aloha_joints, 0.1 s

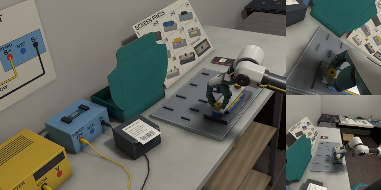R joints 4 17 102 4 -71 22, 468 -345 74, 0 1 -100, 95 -31 0, 21, tips 15 29 124, 25 64 126, 7 66 125, -10 41 57, -21 41 52. Torso joints 444. Base. Camera 167 634 771, 45 -72 -53, -88 -46 -12
[0.077, 0.289, 1.778, 0.071, -1.241, 0.383, 0.21, 0.015, 0.029, 0.124, 0.025, 0.064, 0.126, 0.007, 0.066, 0.125, -0.010, 0.041, 0.057, -0.021, 0.041, 0.052, 0.444, 0.000, 0.000, 0.000]

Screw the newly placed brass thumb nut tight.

[0.158, 0.122, 1.668, -0.345, -1.377, 0.816, 0.06, 0.017, 0.043, 0.120, 0.022, 0.054, 0.123, 0.006, 0.058, 0.122, -0.010, 0.042, 0.056, -0.021, 0.041, 0.052, 0.444, 0.000, 0.000, 0.000]
